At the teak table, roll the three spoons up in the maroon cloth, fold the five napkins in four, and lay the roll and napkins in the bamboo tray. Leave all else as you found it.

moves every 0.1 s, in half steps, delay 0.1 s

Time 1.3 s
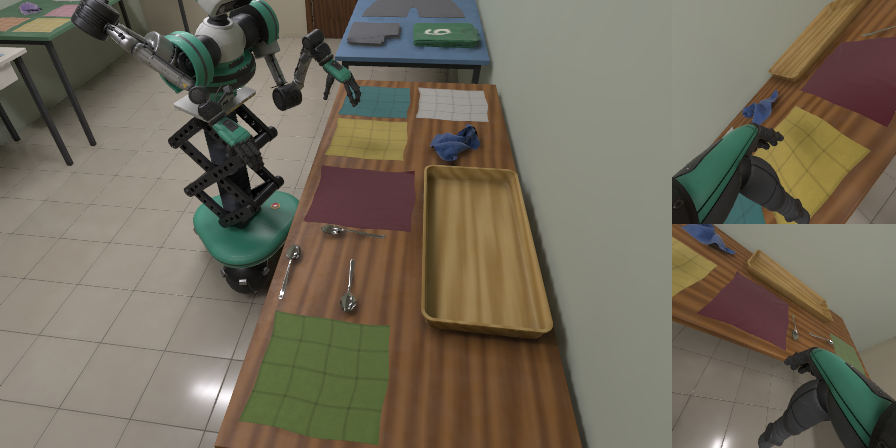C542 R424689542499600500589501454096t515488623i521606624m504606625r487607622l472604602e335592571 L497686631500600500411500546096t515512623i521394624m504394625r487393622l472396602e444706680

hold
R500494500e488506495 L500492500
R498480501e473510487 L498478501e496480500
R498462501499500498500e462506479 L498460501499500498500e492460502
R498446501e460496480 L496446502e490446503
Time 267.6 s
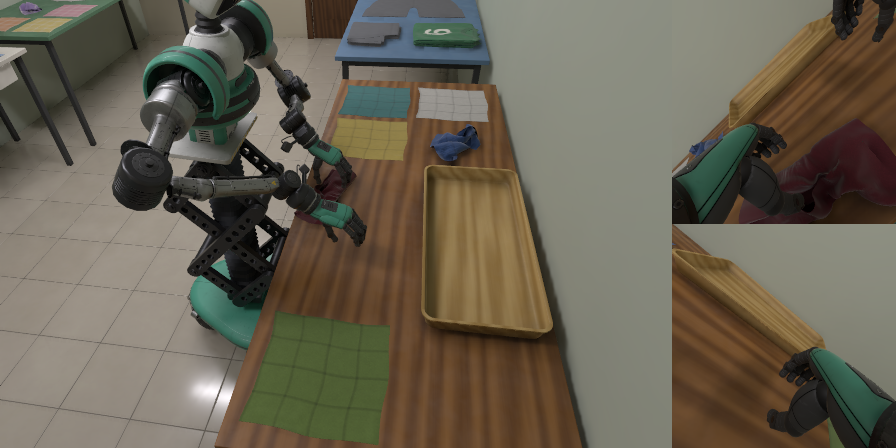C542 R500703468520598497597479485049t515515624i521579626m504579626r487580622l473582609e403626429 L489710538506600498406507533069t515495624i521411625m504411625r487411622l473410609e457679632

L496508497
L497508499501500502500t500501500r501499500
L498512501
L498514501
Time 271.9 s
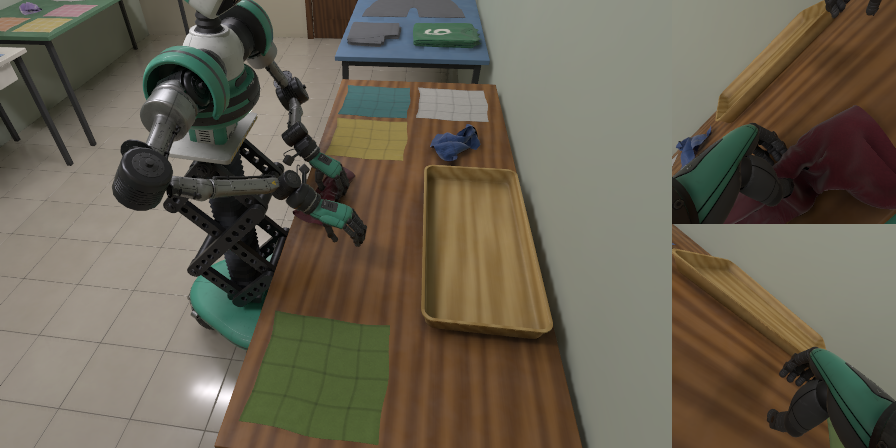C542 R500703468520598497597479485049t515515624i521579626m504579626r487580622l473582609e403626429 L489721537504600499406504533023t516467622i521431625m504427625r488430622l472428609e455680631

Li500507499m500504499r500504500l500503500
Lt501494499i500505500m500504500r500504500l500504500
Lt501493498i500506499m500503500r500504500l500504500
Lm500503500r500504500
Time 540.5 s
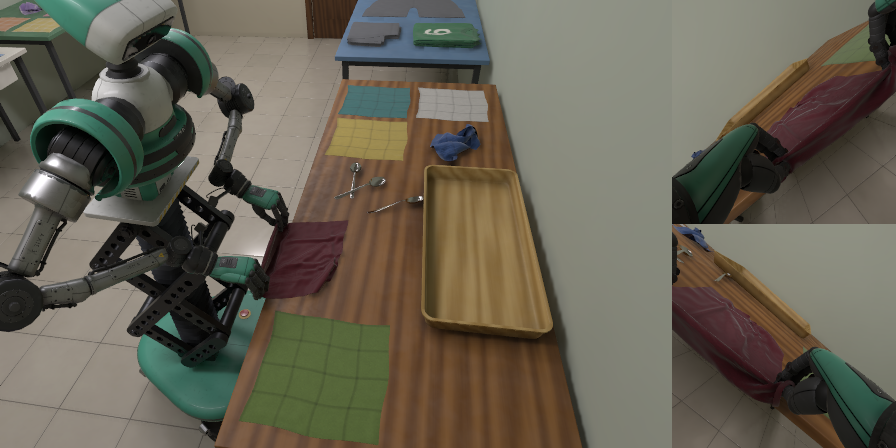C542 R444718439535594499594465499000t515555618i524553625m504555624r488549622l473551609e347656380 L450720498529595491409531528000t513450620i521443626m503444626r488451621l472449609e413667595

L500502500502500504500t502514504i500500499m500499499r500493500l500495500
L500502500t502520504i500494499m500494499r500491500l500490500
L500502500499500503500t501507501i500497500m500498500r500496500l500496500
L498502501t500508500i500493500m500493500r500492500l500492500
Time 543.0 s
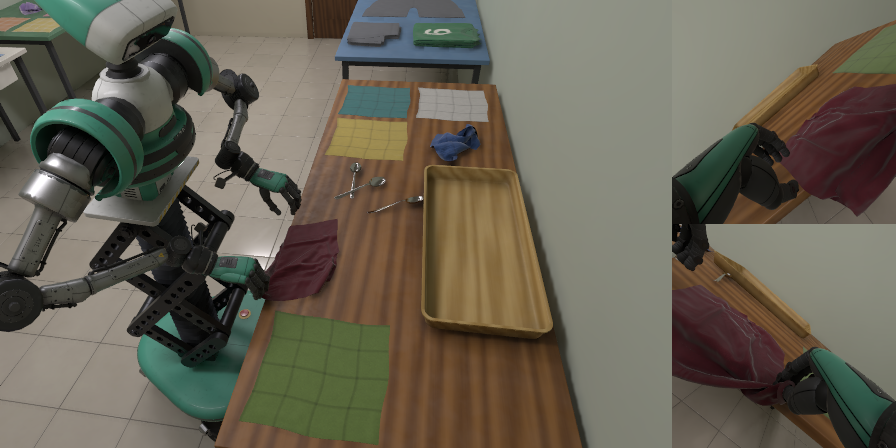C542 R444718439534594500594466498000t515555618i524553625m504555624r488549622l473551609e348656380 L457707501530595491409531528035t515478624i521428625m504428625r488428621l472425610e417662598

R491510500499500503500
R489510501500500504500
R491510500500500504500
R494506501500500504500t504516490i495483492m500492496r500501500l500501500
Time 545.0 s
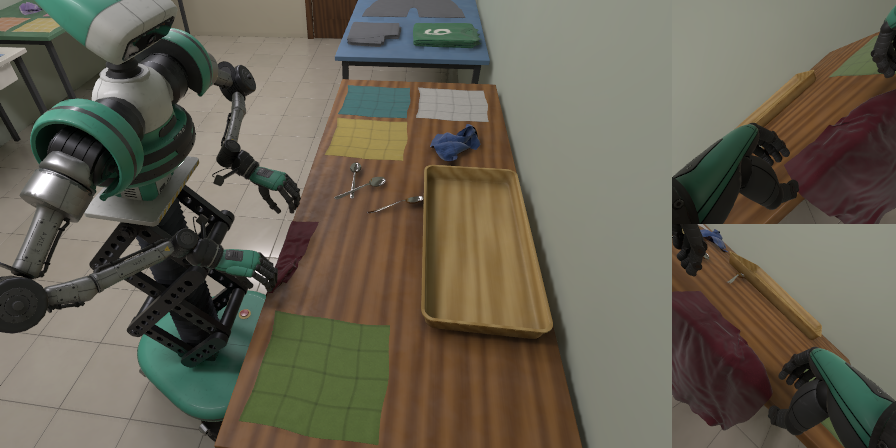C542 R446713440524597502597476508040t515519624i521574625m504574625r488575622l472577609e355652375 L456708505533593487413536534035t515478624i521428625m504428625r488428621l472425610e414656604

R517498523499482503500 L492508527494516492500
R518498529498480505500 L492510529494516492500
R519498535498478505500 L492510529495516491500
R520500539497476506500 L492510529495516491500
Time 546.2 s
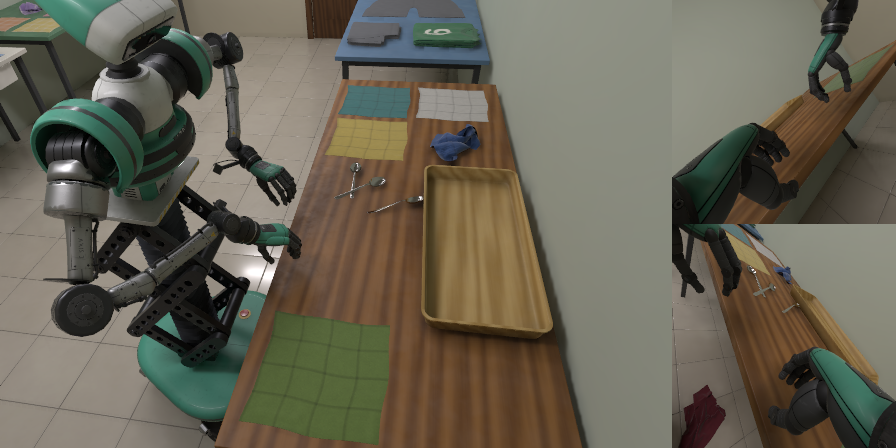C542 R457713463510599503584490553040t515519624i521574625m504574625r488575622l472577609e378666383 L451714520541584466435554554035t515478624i521428625m504428625r488428621l472425610e406633616

R520498555498474505500 L497506515496508497500
R518500552497476506500 L496504513498508496500
R517500550496476505500 L497502508
R516500548497478504500 L498502505499502498500
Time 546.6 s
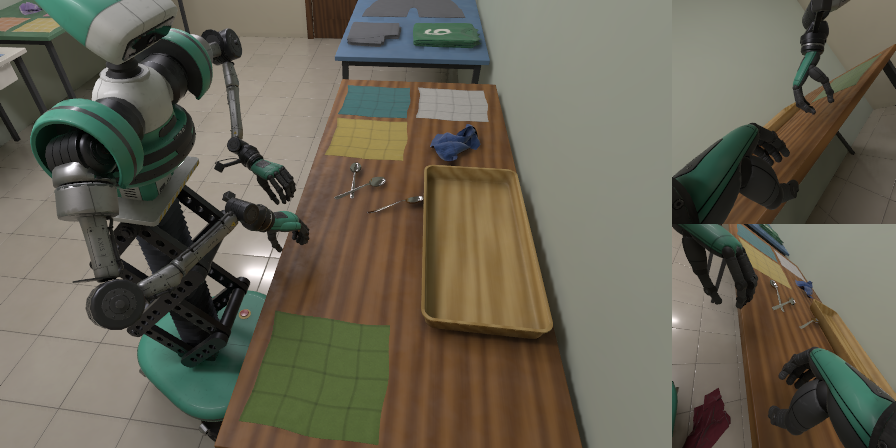C542 R460713474505600503573495568040t515519624i521574625m504574625r488575622l472577609e390670389 L450715524541582461440557556035t515478624i521428625m504428625r488428621l472425610e405631617

R514500544497478504500
R512500541497480504500
R511498535497484504500
R509500529499486503500
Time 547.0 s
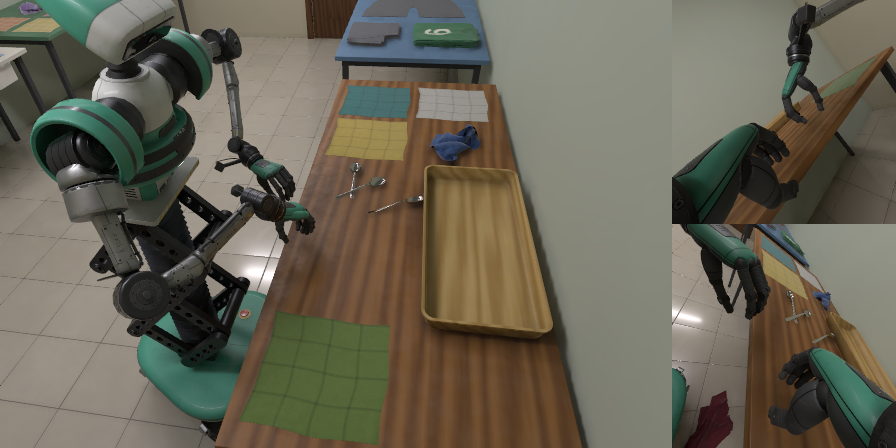C542 R463714483502600501562498579040t515519624i521574625m504574625r488575622l472577609e399672396 L450715524541582460441557557035t515478624i521428625m504428625r488428621l472425610e405631617

R506500524501488502500
R503504519501490502500
R503508514500492500500
R501516511500492500500
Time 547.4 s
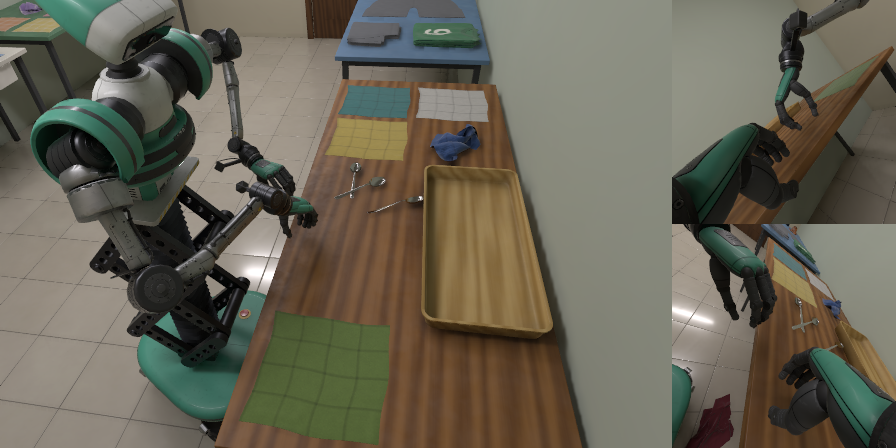C542 R464714489500600500555500584040t515519624i521574625m504574625r488575622l472577609e404673400 L450715524541582460441557557035t515478624i521428625m504428625r488428621l472425610e405631617

R500522509500494500500
R502528508500494500500
R502530508
R501526506500496500500
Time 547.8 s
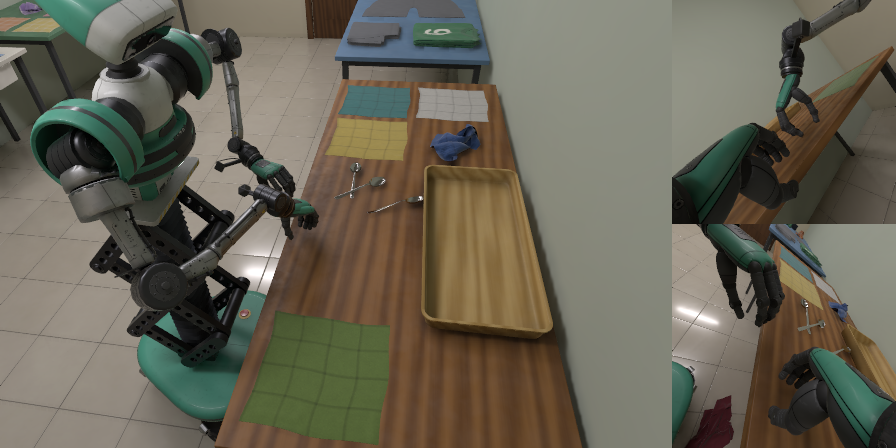C542 R465718491500600500551500586040t515519624i521574625m504574625r488575622l472577609e405673402 L450715524541582460441558557035t515478624i521428625m504428625r488428621l472425610e405631617

R499520503
R501510502
hold
hold
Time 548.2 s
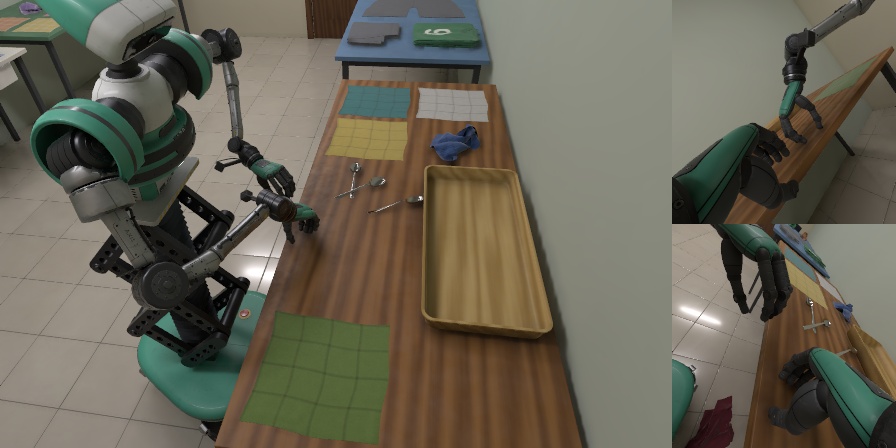C542 R465722492500600500549500587040t515519624i521574625m504574625r488575622l472577609e405674403 L450715524541582460441558557035t515478624i521428625m504428625r488428621l472425610e405631617

R504504500
R509502500
R513502500t500502500
R517502498
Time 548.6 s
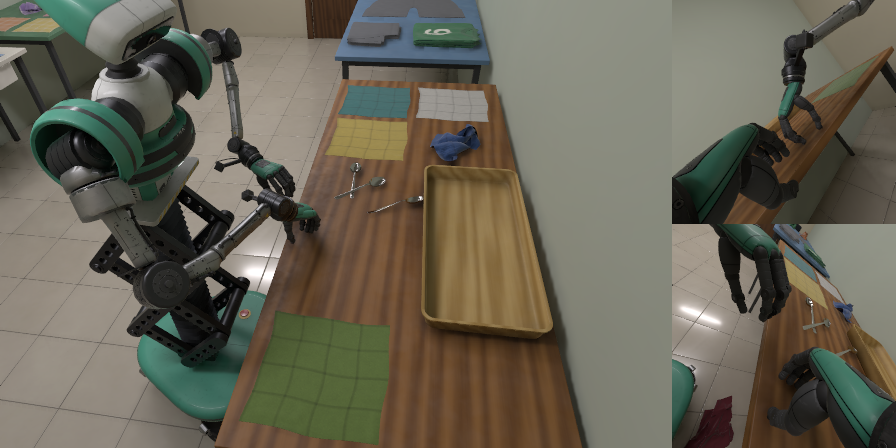C542 R466722492500600500549500587041t516518624i521574625m504574625r488575622l472577609e405674403 L450715524541582460441558557035t515478624i521428625m504428625r488428621l472425610e405631617

R521502498t499503500
R526502498t498502500
R529502499
R530502500
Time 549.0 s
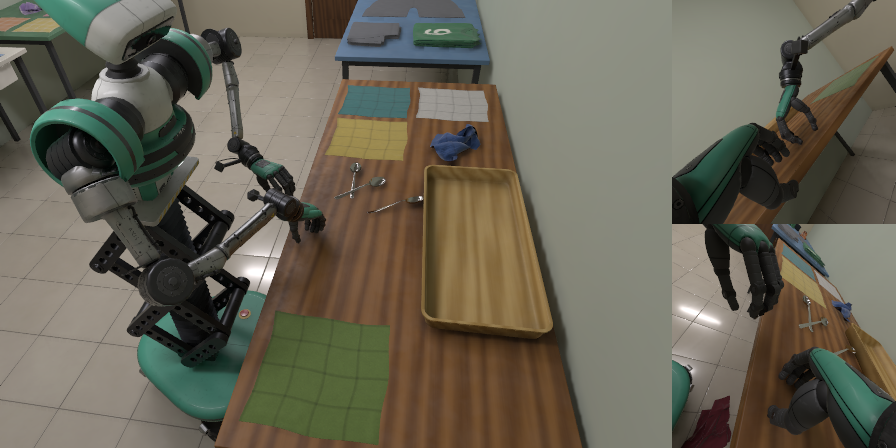C542 R470722492499600500549500587040t516519624i521574625m504574625r488575622l472577609e407674405 L450715524541582460441558557035t515478624i521428625m504428625r488428621l472425610e405631617

R529502499
R529502499t498501500
R529502499
R526502498t497501500
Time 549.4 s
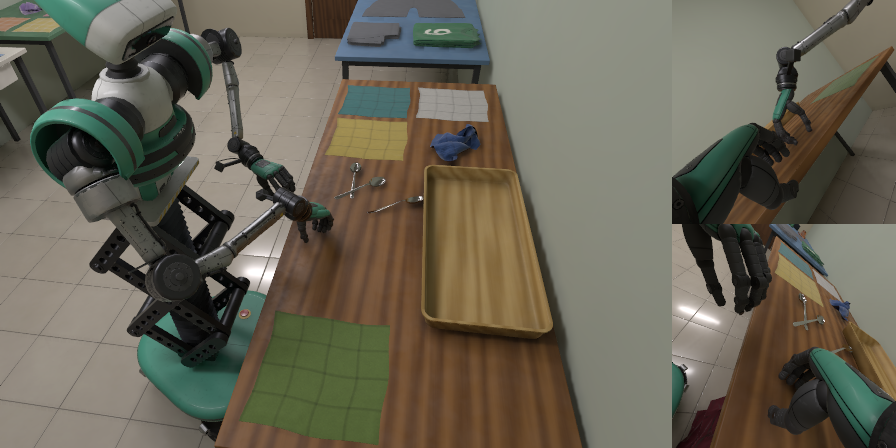C542 R475722492499600500549500587040t515519624i521574625m504574625r488575622l472577609e411673407 L450715524541582460441558557035t515478624i521428625m504428625r488428621l472425610e405631617

R521504498
R517504498
R512504498
R508504498
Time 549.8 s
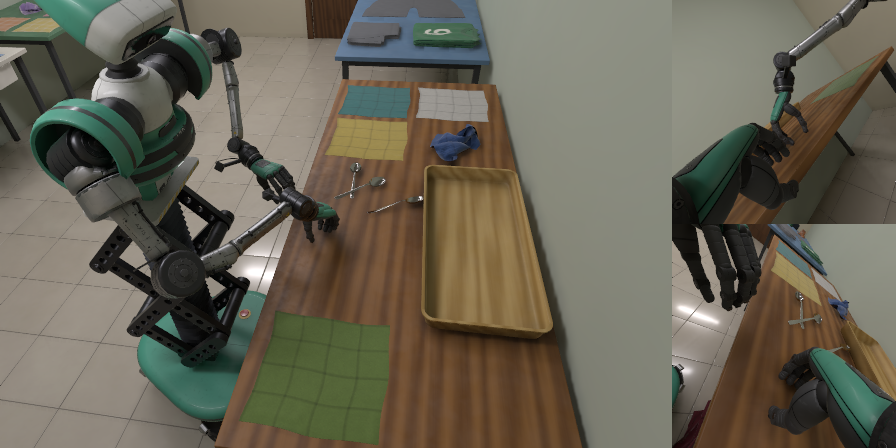C542 R479722492499600500549500587040t515519624i521574625m504574625r488575622l472577609e413672409 L450715524542582460441558557035t515478624i521428625m504428625r488428621l472425610e405631617

hold
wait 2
R501498497 L502496499t500498500i500501500r500501500l500501500
R498490496501502497500 L502490499501500502500t500493499i500503500m500502500r500502500l500502500
R497480495504504495500t499501500 L502484499t500498500i500501500m500501500
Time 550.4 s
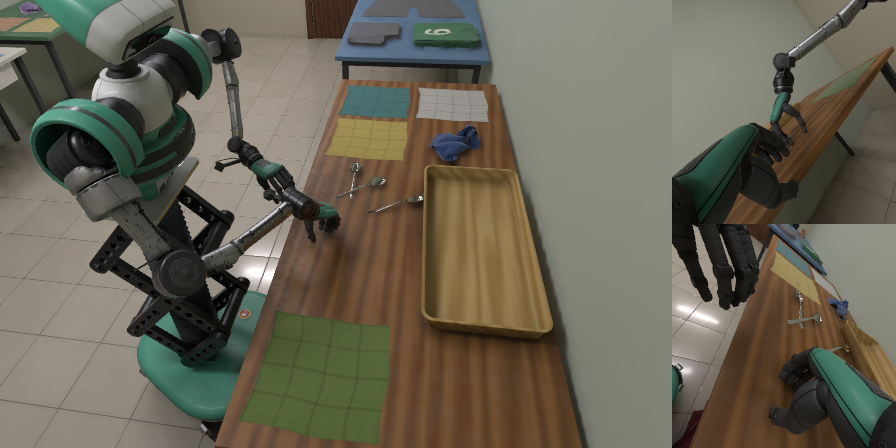C542 R480722492500600500549500587039t513520624i521574625m504574625r488575622l472577609e413672409 L450715524541582460441557557034t515477624i521428625m504428625r488428621l472426610e405631617

R494472492505506497500t501500500 L500480500504500503500t501493499i500504500m500503500r500502500l500502500
R494470492505508497500t502499500e492494480 L498480501t500501500i500501500m500501500
R495470491505510497500l500499500 L500480500504500503500t500495499i500504499
R497474486506512495500t501500500 L504482500504502503500t500503501i500499500
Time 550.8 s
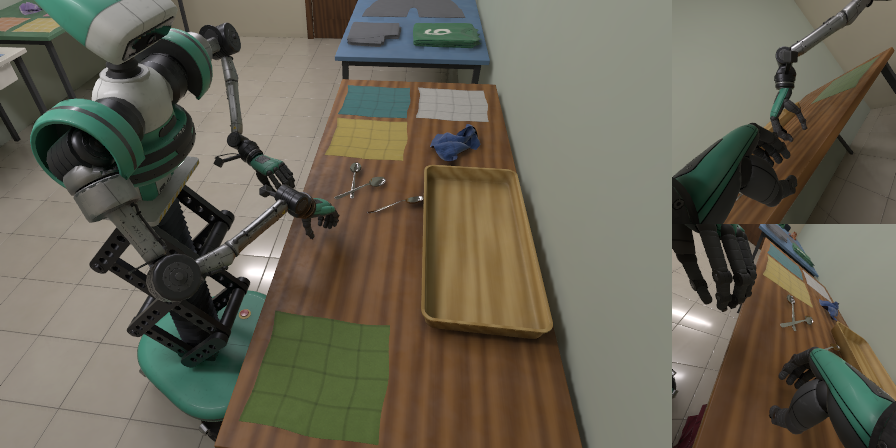C542 R479717491502600503553496585039t514520624i521574625m504574625r488575622l472577609e411672406 L450711524540583462440555558027t515472624i521431625m504431625r488430621l472428610e405627618

R496476479508514494500i500499500m500499500r500499500 L511484499505502504500i500499500l500501500
R495476469509516491500t501505499 L518486500505502504500i500499501m500501500
R492476459508520489500t500501500l500499500 L527486500505502504500t500501500i500499500m500499500r500501500
R492478450509526486500t500503500 L534486500505504506500i500501500m500501500
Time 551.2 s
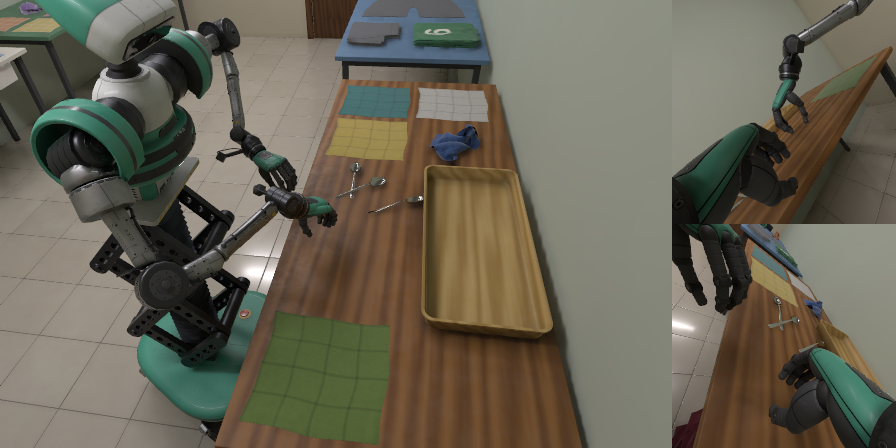C542 R478711486508599508561489578036t515522624i521573625m504574625r488574622l472576609e407672401 L453708524537586464439552560029t515474624i521431625m504431625r488430621l472429610e405624618

R491478444510528485500t500506499i500497500m500498500r500499500l500499500 L541484501507506505500m500499500l500501500
R492478437511530483500t500501500i499500500m501500500 L546484501508506507500m500502500
R492478432511532483500t500504499i500498500m500499500l500499500 L551484503508506507500t500499500i500501500r500501500
R490480429512534480500t500496501i500500501 L555486501508506507500t500496500i500502500m500501500
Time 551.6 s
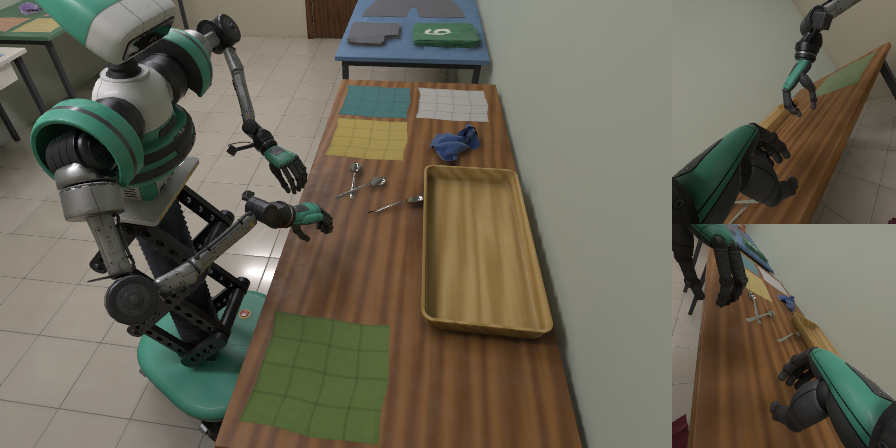C542 R477707474521597512573476563032t515525624i521572625m504573625r488573622l472575609e394671392 L461705524532589467439546565028t515474624i521432625m504431625r488431621l472429610e405622618

R492482428510534481500i500499500m500499500r500499500l500499500 L556486503507506505500t500499500i500501500m500501500l500501500
R491484435509532482500t500497501 L552488500507506505500t500497500i500502500m500501500
R493486443508528485500 L546490501506506503500t500501500i501500500
R494488449507526487500 L541492501505506504500i501500500
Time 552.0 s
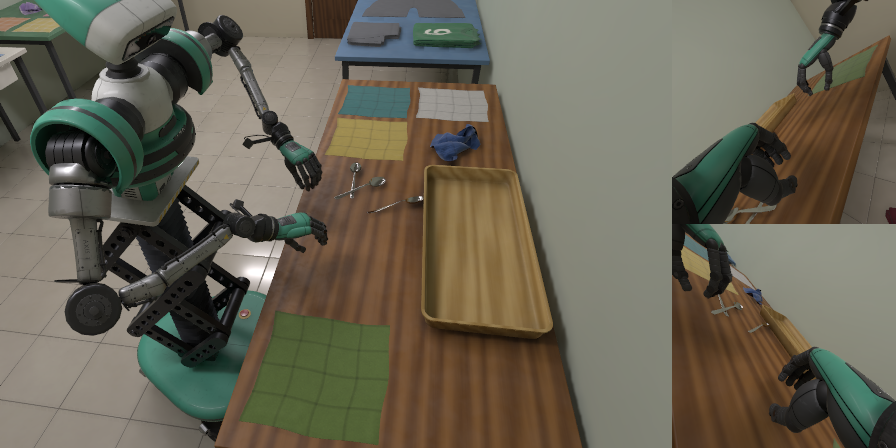C542 R476703461536592513582462544034t515522625i521571625m504572625r488572622l472574609e378671387 L471703525526592470441540570024t515472624i521434625m504433625r488432621l472430610e407623617

R495492451507522487500m500499500l500499500 L537490501505504504500i500499500r500501500
R495492455505520488500 L536490499504504503500i499500500
R496492457505520488500t500501500i500499501r500499500l500499500 L533492499504504503500l500501500
R496490457507522487500t500505499i500499500 L536494499505504504500t500495499i500502500m500501500
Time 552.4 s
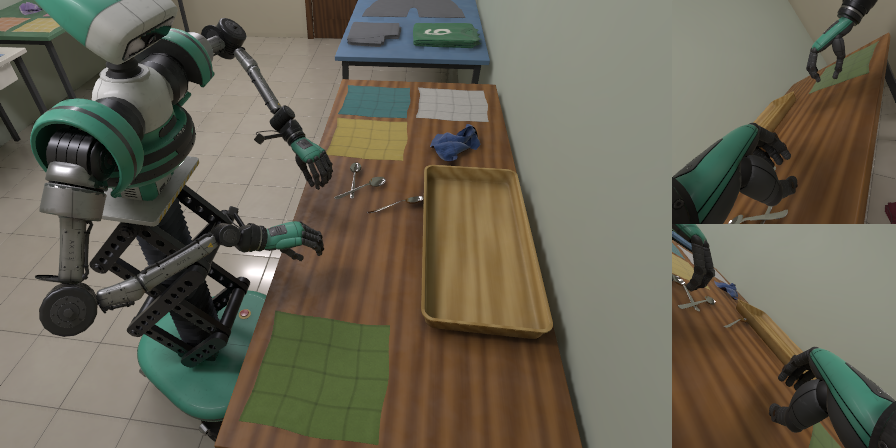C542 R475700451546588511583453529033t515522625i521571625m504571625r488572622l472574609e366671388 L479702525523593472442537573025t515473624i521433625m504433625r488433621l472430610e410625617

R494492454507524487500t500501500m500499500r500499500l500499500 L539492502505504504500t500499500i500501500r500501500
R495492455505522488500e451508528 L537492501505504504500t500497500i500502500e531490490
R495492460504520491500t500499500i500499500r500499500l500499500 L532492501504504503500t500501501i500501500m500501500l500501500
R496494471503514494500t500503499l500499500 L525494500504504503500
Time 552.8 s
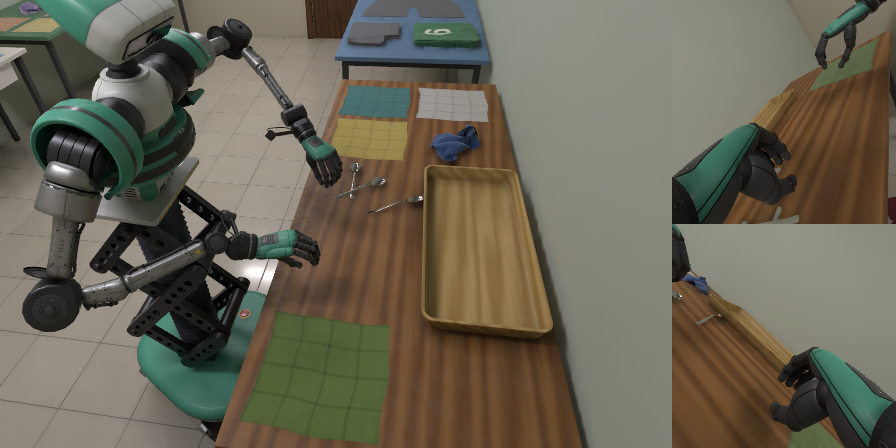C542 R475698442554584508582445514031t515524624i521570625m504570625r488571622l472573609e356673392 L485701525519595474443532576021t515470624i521435625m504434625r488434621l472431610e415625615

R497496481502510495500t500501500 L516498501
R500498491t500503500 Lt500501500i500499500
Rt500498500 L503498501
R500500500500500500500
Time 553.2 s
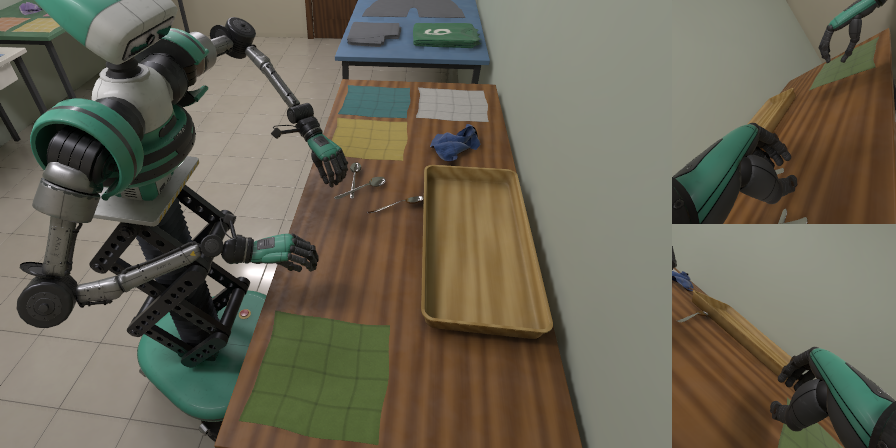C542 R474698439557582506581443509028t515526624i521569625m504570625r488570622l472572609e351674396 L488700525518595475444531577022t515471625i521435625m504435625r488434621l472432610e419624614

Rt500498500
hold
B500502500
B500510500
B499522499
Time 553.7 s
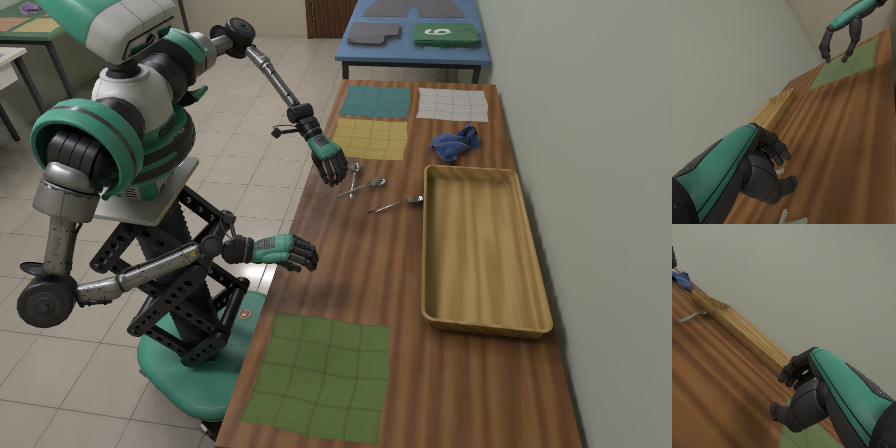C542 R474698439557582506581443509030t515524624i521569625m504570625r488570622l472572609e351674396 L488700525518595475444531577023t515472625i521434625m504435625r488434621l472432610e419624614

B499534499
B499543499
B499549499
R501500502 B499552498
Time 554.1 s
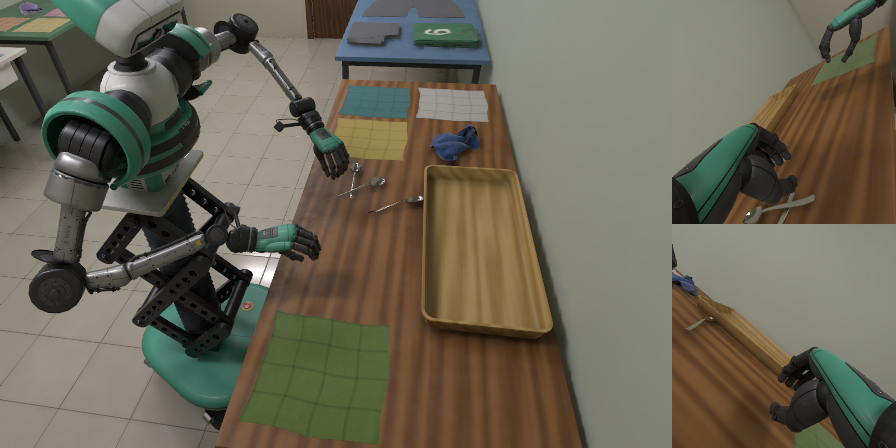C542 R476698450557582506581442508030t515524624i521569625m504570625r488570622l472572609e352674408 L490700537518595475444531577023t515472625i521434625m504435625r488434621l472432610e420624626

B499551499
B499546499
B499537499
B499527499
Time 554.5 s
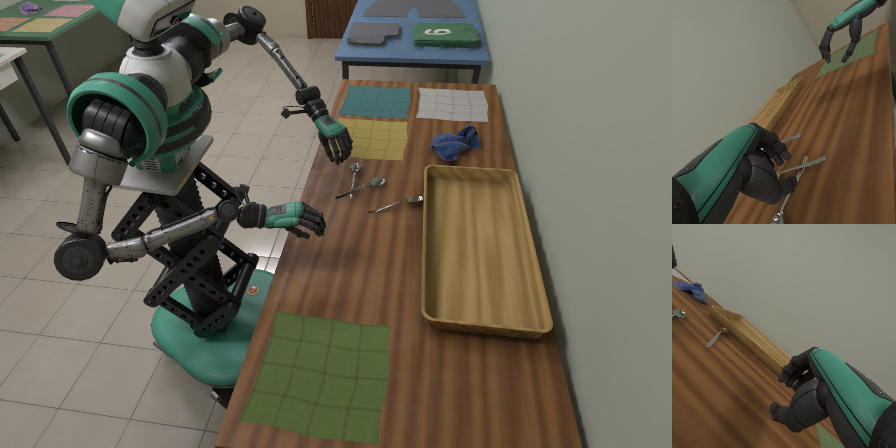C542 R478698471557582505581443508030t515524624i521569625m504570625r488570622l472572609e355674428 L493700557518595474444531577023t515472625i521434625m504435625r488434621l472432610e423624645

B499515500
hold
hold
hold
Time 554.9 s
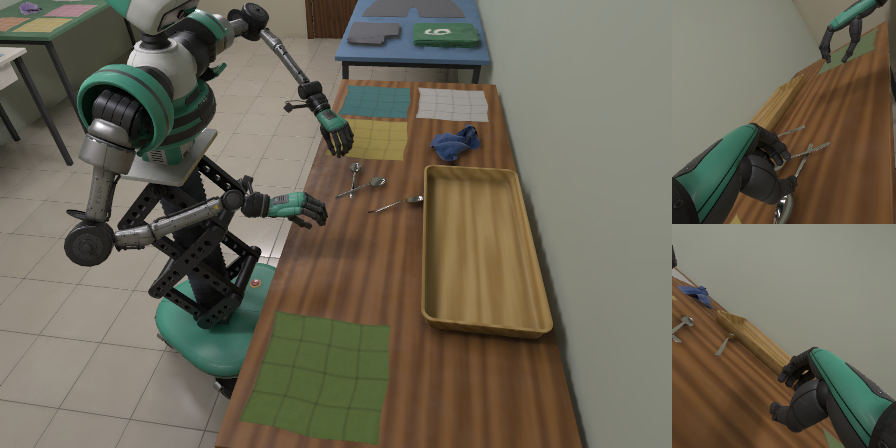C542 R479698478557582505581443508030t515524624i521569625m504570625r488570622l472572609e355674435 L494700564518595474445531577023t515472625i521434625m504435625r488434621l472432610e424624653

hold
hold
L504502500
L512502496500502500500
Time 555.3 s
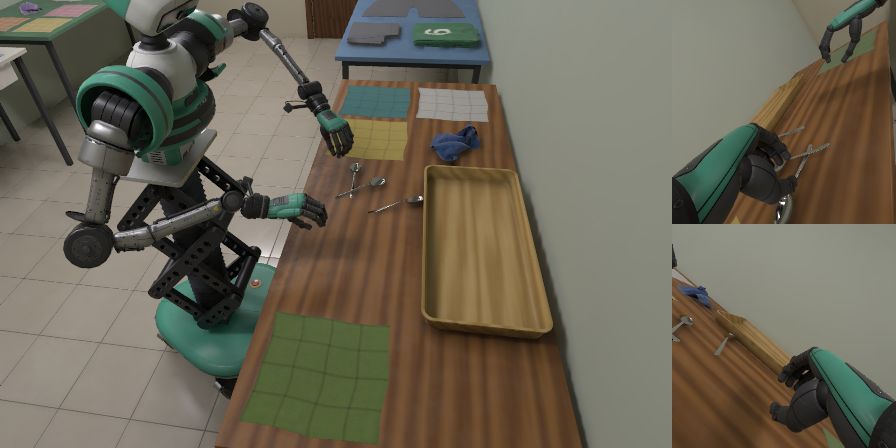C542 R479698477557582505581443508030t515524624i521569625m504570625r488570622l472572609e355674435 L494700564518595475445531577023t515472625i521434625m504435625r488434621l472432610e425624653

L521506493500504500500
L529508494503506501500
L537514492503506501500
L545516492503508501500
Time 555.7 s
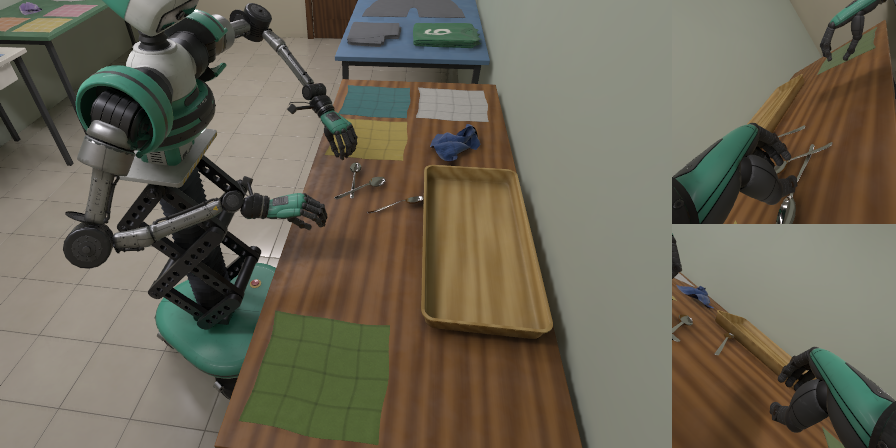C542 R479698477557582505581443508030t515524624i521569625m504570625r488570622l472572609e355674435 L497701563517595475446531579023t515472625i521434625m504435625r488434621l472432610e428624651

L549520490503508501500
L553520488503510501500
L554520487503510501500
L554522487503510501500
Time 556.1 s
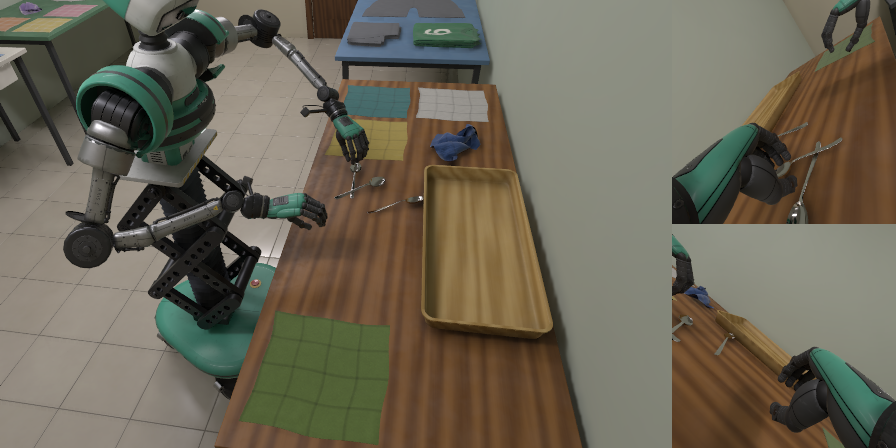C542 R479698477557582505581443508030t515524624i521569625m504570625r488570622l472572609e355674435 L507705561515596475451529582023t515472625i521434625m504435625r488434621l472432610e436629646

L552522487503508501500
L548522488503508501500
L542522489502506499500e532520465
L536522490500506500500
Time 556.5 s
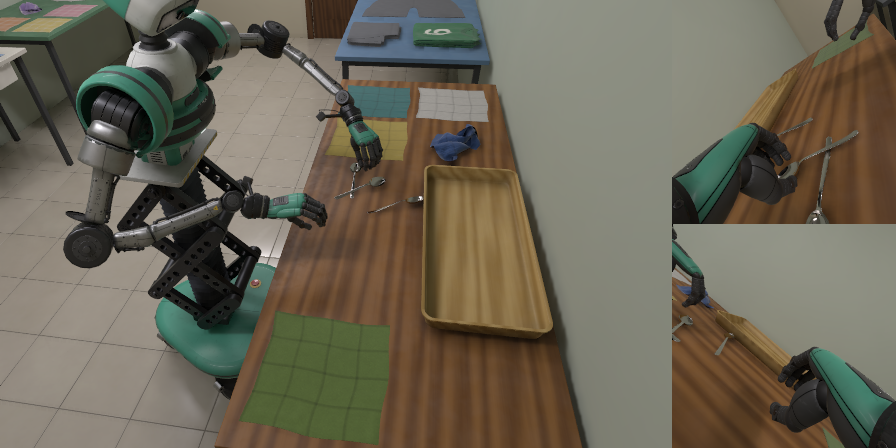C542 R479698477557582505581443508030t515524624i521569625m504570625r488570622l472572609e355674435 L517709558512596476456527586023t515472625i521434625m504435625r488434621l472432610e443635638

L528520492500504500500
L520520494
L512518496502502499500
L505518497
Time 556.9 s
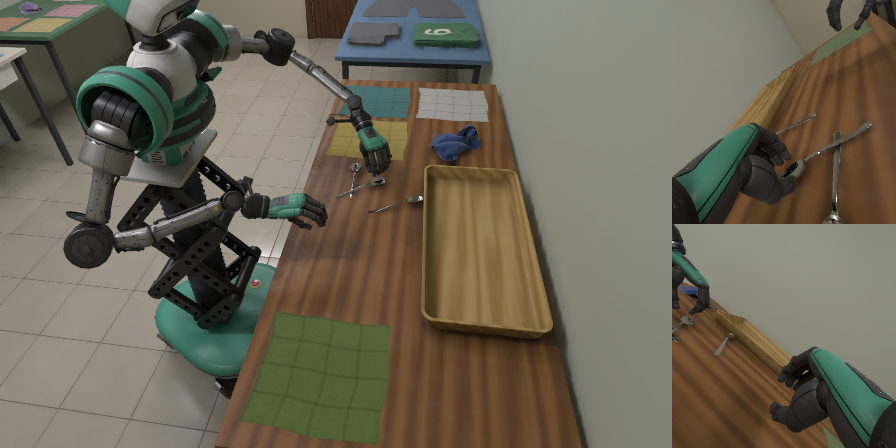C542 R479698477557582505581443508030t515524624i521569625m504570625r488570622l472572609e355674435 L523714556511596476459526587023t515472625i521434625m504435625r488434621l472432610e447639633

L503518496
L502520499
L501518497
L501516497
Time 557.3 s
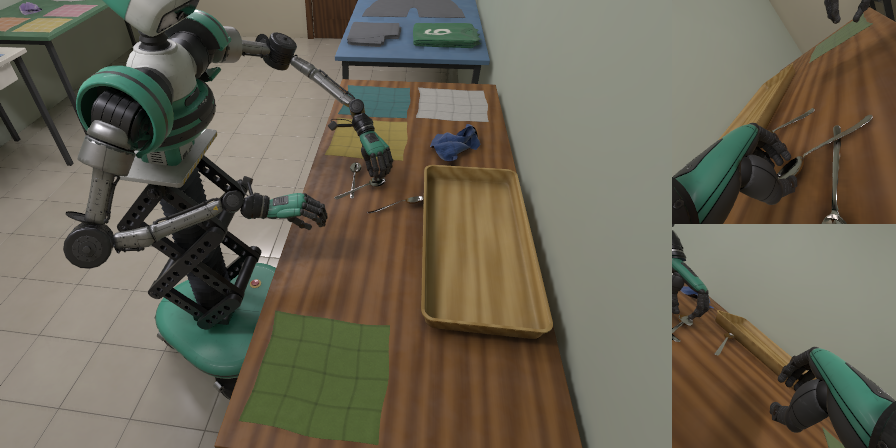C542 R479698477557582505581443508030t515524624i521569625m504570625r488570622l472572609e355674435 L524718556511597476460526588023t515472625i521434625m504435625r488434621l472432610e448642631

L504510498
L502508499
hold
hold
